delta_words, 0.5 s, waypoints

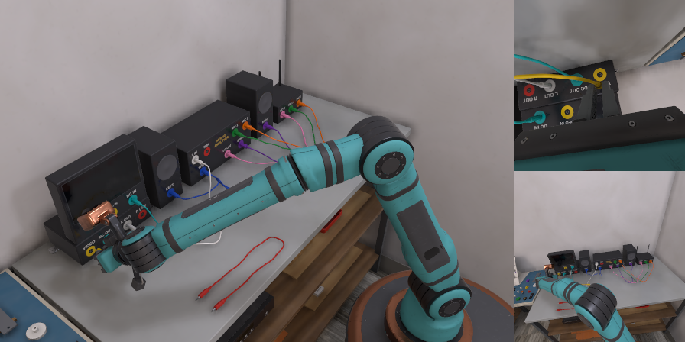R -403 884 842, -65 56 51, -61 0 -79, 11. Camera 955, -1 60 80, 100 2 0

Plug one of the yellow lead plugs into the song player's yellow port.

R left 14 down 30 away 12 close 10
